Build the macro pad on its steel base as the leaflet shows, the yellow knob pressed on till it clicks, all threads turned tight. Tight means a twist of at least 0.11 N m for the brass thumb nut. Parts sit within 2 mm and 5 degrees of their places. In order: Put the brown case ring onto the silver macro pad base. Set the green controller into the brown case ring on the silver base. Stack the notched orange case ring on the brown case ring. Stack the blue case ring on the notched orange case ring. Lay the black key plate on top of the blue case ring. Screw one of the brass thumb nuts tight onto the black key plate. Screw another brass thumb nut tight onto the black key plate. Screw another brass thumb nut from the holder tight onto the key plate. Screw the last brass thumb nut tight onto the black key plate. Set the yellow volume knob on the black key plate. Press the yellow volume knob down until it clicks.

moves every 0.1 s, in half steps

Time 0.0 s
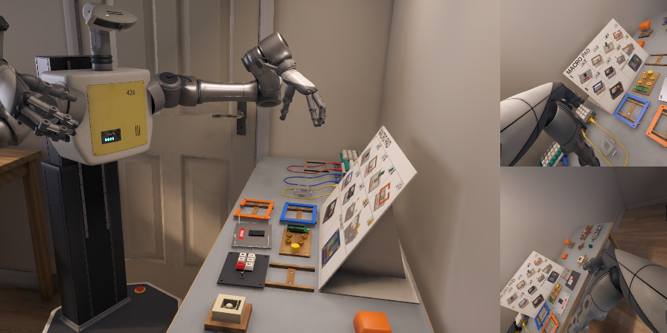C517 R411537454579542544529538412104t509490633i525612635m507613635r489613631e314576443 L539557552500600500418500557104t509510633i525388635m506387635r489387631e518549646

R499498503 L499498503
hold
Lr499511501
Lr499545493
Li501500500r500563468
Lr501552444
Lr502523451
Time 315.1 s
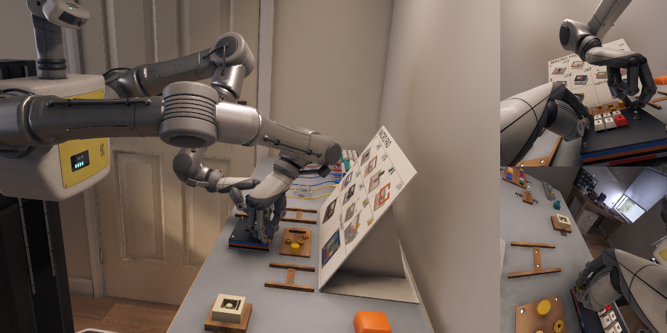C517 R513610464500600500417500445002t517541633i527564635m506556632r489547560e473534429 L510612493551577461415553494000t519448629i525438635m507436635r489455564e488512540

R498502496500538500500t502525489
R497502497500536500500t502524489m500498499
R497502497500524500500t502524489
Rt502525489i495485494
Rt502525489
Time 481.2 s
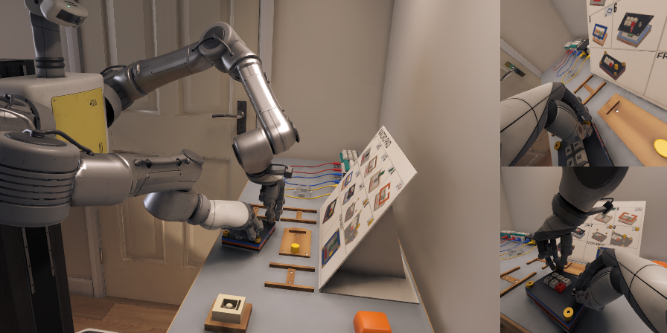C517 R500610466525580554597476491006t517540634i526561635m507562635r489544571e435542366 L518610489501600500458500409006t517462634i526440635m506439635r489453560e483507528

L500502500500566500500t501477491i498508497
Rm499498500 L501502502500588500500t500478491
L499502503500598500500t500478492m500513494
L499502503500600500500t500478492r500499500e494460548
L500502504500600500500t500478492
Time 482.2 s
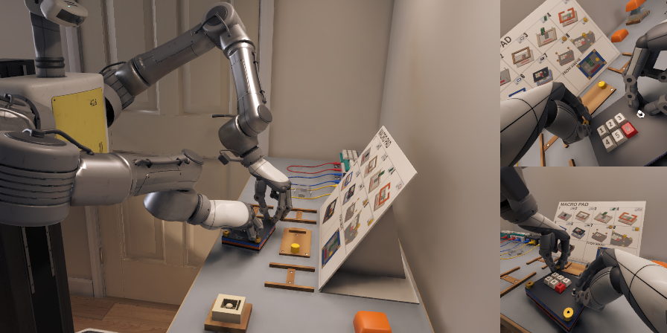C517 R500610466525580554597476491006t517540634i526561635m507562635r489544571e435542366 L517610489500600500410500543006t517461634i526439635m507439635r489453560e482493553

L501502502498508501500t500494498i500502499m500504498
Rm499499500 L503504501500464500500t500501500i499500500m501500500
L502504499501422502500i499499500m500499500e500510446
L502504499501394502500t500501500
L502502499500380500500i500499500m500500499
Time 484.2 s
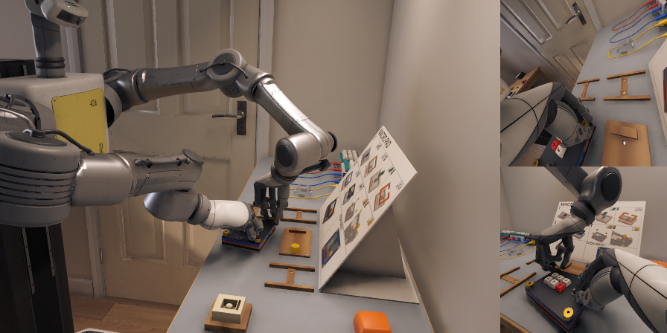C517 R500610466525580554597476491006t517540634i526561635m507562635r489544571e435542366 L518610489500600500540500408009t516464634i526442636m507435635r489457571e488523528

L499498498500616500500t501487497i498505498m500506498r500500498
L498498501500620500500t502479493i497509496m499509496r500500497
L498498501500620500500t502478492i497512495m499510496r500500497
L499498503500620500500t502478492r500500497
L497498503502620499500t502479492r500500497e486438534
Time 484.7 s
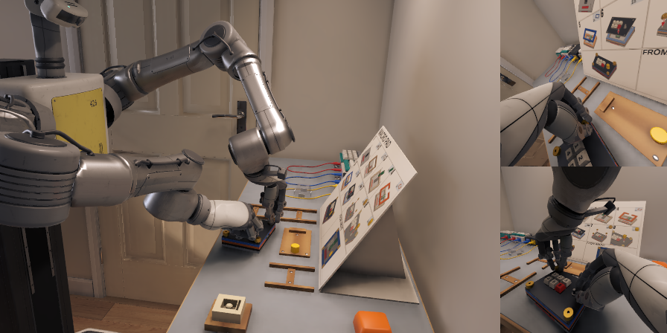C517 R500610466525580554597476491006t517540634i526561635m507562635r489544571e435542366 L518610488500600499441499419005t517461634i525442635m506437635r489457567e483506529

Rt496479503 L497498503500618500500t502479492r500500497
L498498505500620500500t501479492r500500497
L499498507500620500500t501479492r500499497e497460572
L499498507500620500500t501479492r500499497
L501498508500614500500t501479492m500510495
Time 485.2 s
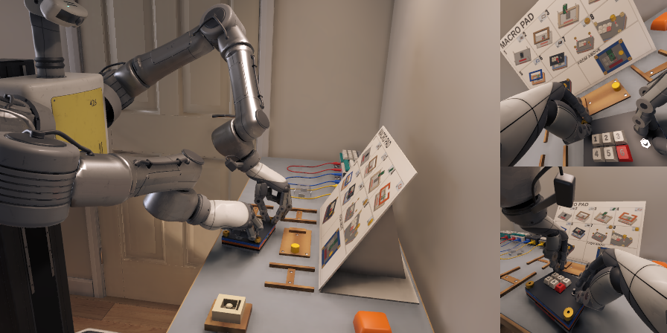C517 R500610466525580554597476491006t517540634i526561635m507562635r489544571e435542366 L517610488499600500401499510004t517460634i525443635m506436635r489456562e482494545

L501498508499596498500t501480492i498509496r500499498e503492572
Rt496479502 L503498507499568498500t500485494i498507497m500508496
L504498505500516500500t500495498i499502499m500503499r500500501
L504498505498466501500t500501500i499500500m500500501
L505500502498422501500m500499500
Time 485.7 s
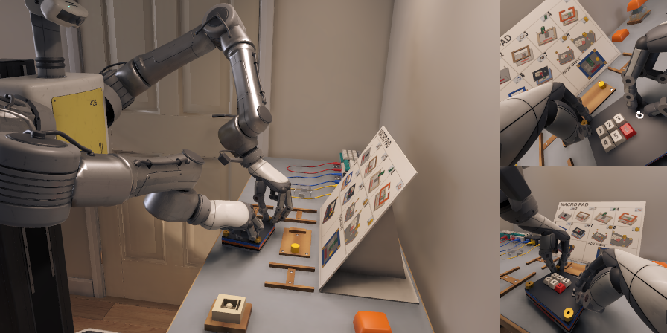C517 R500610466526580554597476491007t517538633i526561635m507561635r489544571e435543366 L517610489500600499405500531008t517462634i526440636m506435636r489455562e482493553

L505500502500394500500t500500499i500500499e498514425
Rt497481504 L503500501502382499500t500500499i500500499m500499499
Rt497482504 L503500501502380499500t500501500i500498500m500497500
Rm499500501 L503502501503382501500t500501500i499498500
L503502501501382502500t500501500i499498500m500499500e507552437
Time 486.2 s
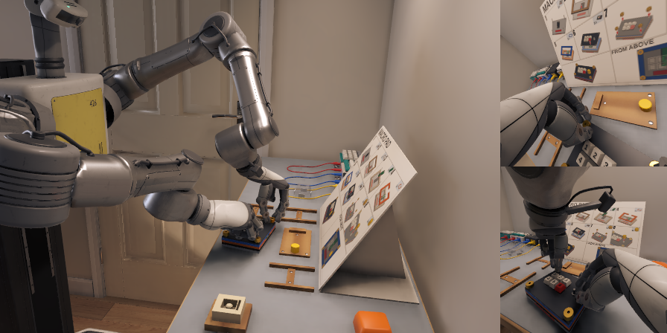C517 R500610466525580554597476491006t517539634i526561635m507562635r489544571e435543367 L517610489500600500425500434014t516465634i525438635m506433635r489455563e482500535

L502502499500382500500
Rt497482504 L504502498500382500500
L504502500501384502500t500499500i500501500
L503502503501382502500m501501500r500501509
L504504505498382501500t501497500i501500500m501504500
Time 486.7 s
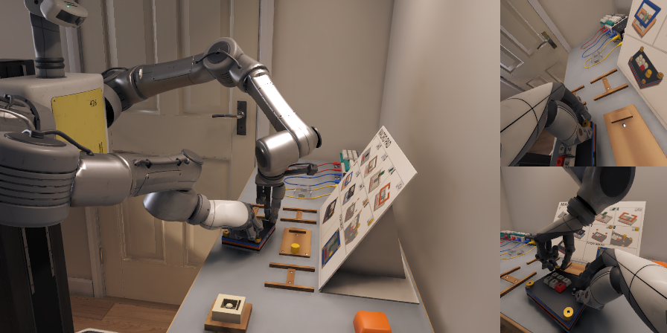C517 R500610466525580554597476491005t517541634i526561635m507563636r489544571e435542366 L518609489500600501519500402013t516464634i525437635m507434635r490456568e486516527

L504504505498386501500t500497500m501504500e520564511
L504502505498406501500t500497500m500505500
Rt497480503 L503502503500434500500t500502500m500502500
Rm499499499 L503502503500484500500t500493498i499504499m499503498r500500499
L503502501498534501500t501484494i498508497m499507496r500500497
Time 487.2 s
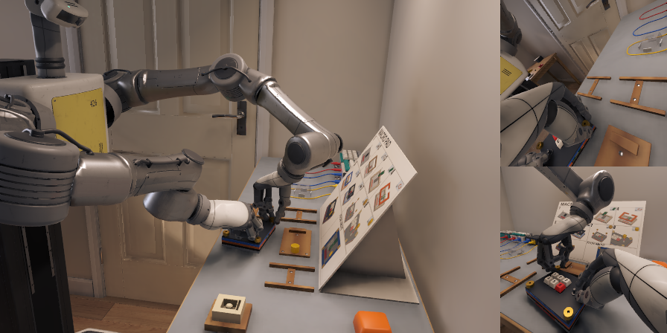C517 R500610466525580554597476491005t517541634i526561635m507563636r489544571e434542366 L518610489500600501566500425009t516463634i526438635m506437635r489456571e489526530

Rt496480502 L502502499498578501500t502478492i498510496m499510495
Rt496479502m499498499 L500502500500604500500t502480493r500500497
L500500500500618500500t501481493r500500497
Rm499498500 L500498500500620500500t501482493r500500497e478428500
L499500503500622500500t501482493r500500497
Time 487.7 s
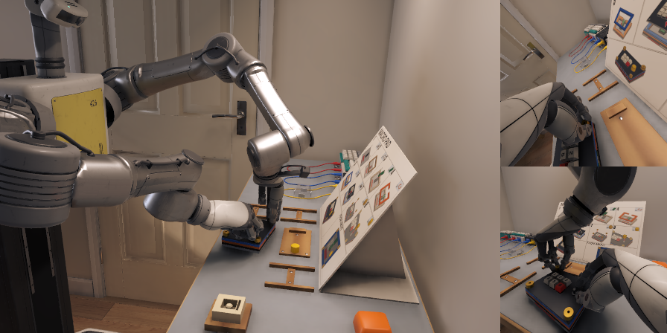C517 R500610466525580554597476491006t517539633i526561635m507562635r489544571e435543366 L518610489500600500480500402005t517460633i525440634m506438635r489456566e485513527

L499500503499620498500t501482493r500499497
L500500504500620500500t501482493r500499497
L500498504500620500500t500482493r500499497e490444549
Rt497481504 L500498504500620500500t500481493
Rm499498501 L500500504500620500500t500481493r500499498
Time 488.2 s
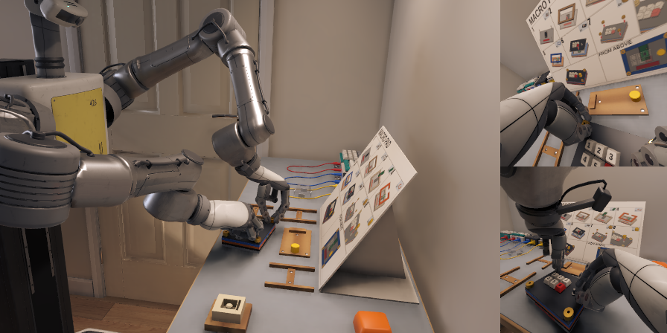C517 R500610466525580554597476491006t517540633i526561635m507562635r489544571e435543367 L517610489500600500405500469005t517461633i525440634m506438634r489455561e482498537

L500500506500620500500t500481493e501474584
L500500506498616501500t500481493r499499499
L500500506498596501500t500481493
L502498506497570499500t500482493e501494549
L502500504497540499500t499482493i498508497
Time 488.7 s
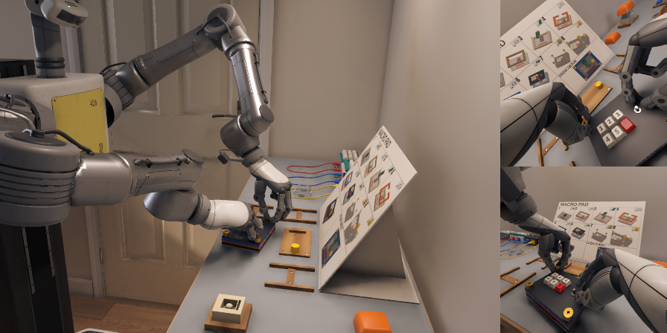C517 R500610466525580554597476491006t517540634i526561635m507562636r489544571e434542366 L517610489500600500413500549005t517460633i526440634m506438635r488454560e482494555

Lt499482493
L503500503t499482493
Lt499482493
Rm499499500 L503500503500496500500t499487495i499506498m500507497
Rt497482503 L503500503500476500500t500495498i499502499m500502499
L503500501501450502500t500501500i500499500m500499500
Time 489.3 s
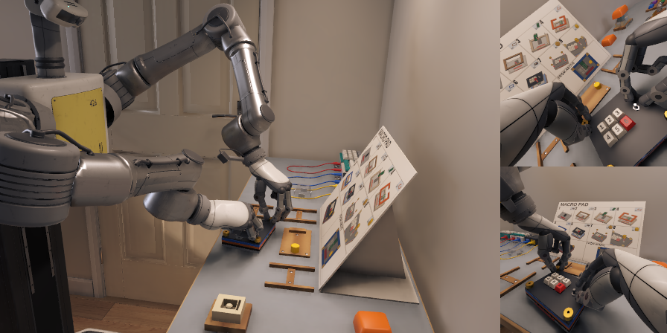C517 R500610466525580554597476491006t517540634i526561635m507562635r489544571e435542366 L517610489500600500411500546006t517461633i526439634m506437635r488454560e482494556

L503500501501418502500
L504500500500396500500i500499500e497512424
L502502499500384500500t500500499m500499500
L502502499502382499500i500499500m500498500
L502502499502380499500
